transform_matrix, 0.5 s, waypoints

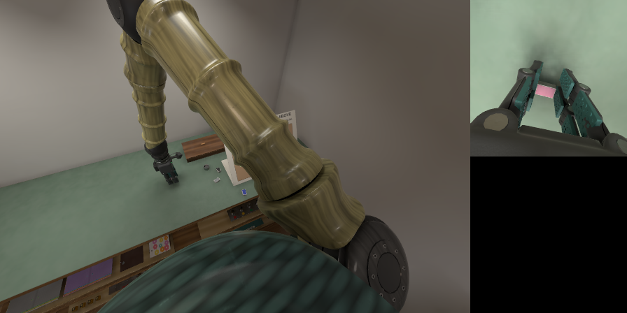R 697 -36 34, -1 0 -100, -98 20 1, 29. Base. Head -33 48. Camera 117 -44 726, 56 -37 -74, -55 -83 0
matrix: -0.204 -0.979 -0.008 0.697 -0.979 0.204 -0.004 -0.036 0.005 0.007 -1.000 0.034; gripper: 0.029
base: 0.000 0.000 0.000
head: -0.584 0.832

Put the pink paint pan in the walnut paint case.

matrix: -0.204 -0.979 -0.009 0.712 -0.979 0.204 -0.003 -0.128 0.005 0.008 -1.000 0.082; gripper: 0.022
